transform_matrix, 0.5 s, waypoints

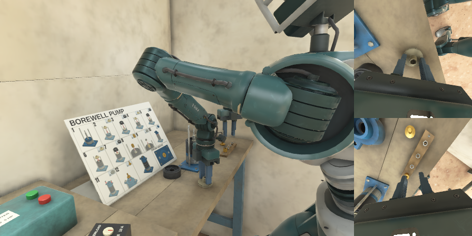R 355 -347 99, 1 -2 -100, -71 -71 1, 31. L 334 -19 24, 1 0 -100, -81 58 -1, 34. Base. Camera 37 639 410, 52 -83 -22, -85 -52 -3
right matrix: 0.705 -0.709 0.007 0.355 -0.709 -0.705 -0.015 -0.347 0.016 0.005 -1.000 0.099; gripper: 0.031
left matrix: -0.581 -0.814 0.009 0.334 -0.814 0.581 -0.005 -0.019 -0.001 -0.010 -1.000 0.024; gripper: 0.034
base: 0.000 0.000 0.000

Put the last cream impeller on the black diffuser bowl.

right matrix: 0.705 -0.709 0.003 0.355 -0.709 -0.705 -0.010 -0.347 0.010 0.005 -1.000 0.100
left matrix: -0.582 -0.813 0.002 0.334 -0.813 0.582 -0.006 -0.019 0.003 -0.005 -1.000 0.024; gripper: 0.000
base: -0.001 0.000 0.000
